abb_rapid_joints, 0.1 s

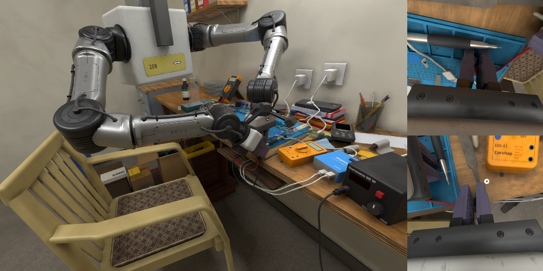R joints 56 31 -77 93 68 -41 162, 564 -27 31, 29 64 -71, 94 -32 10, 8. L joints 92 14 -124 89 93 -57 61, 516 44 18, 0 0 -100, -23 -97 0, 8. Torso joints 273. Base. Camera 813 -480 331, -67 60 -43, 70 71 -10
T_ROB_R: MoveAbsJ [56.4,31.2,-77.0,92.8,68.1,-41.2,162.2], vmax, fine, tool0;
T_ROB_R: g_MoveTo 7.9;
T_ROB_L: MoveAbsJ [92.1,13.9,-123.6,89.4,92.7,-56.9,60.9], vmax, fine, tool0;
T_ROB_L: g_MoveTo 8.4;
Set_torso [272.5];
Set_base [0.0,0.0,0.0];

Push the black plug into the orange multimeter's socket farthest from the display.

T_ROB_R: g_MoveTo 0.0;
T_ROB_L: MoveAbsJ [92.1,13.9,-123.7,89.3,92.6,-56.9,61.0], vmax, fine, tool0;
T_ROB_L: g_MoveTo 0.5;
Set_base [0.0,-0.1,0.0];
